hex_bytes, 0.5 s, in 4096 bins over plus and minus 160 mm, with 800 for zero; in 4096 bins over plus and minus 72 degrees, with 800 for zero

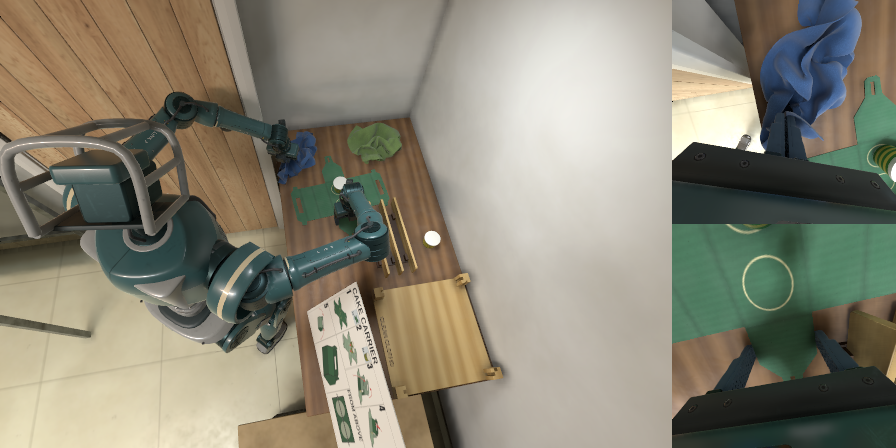R 93 1167 546, 0 100 -1, 96 0 27, 83. L -152 1106 778, 3 97 24, 98 2 -21, 2. Base. Camera 1179, 4 91 41, 100 -4 0

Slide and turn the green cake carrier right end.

78780B8017FE8007BF53590E86682F80781B7C7FF9800800800
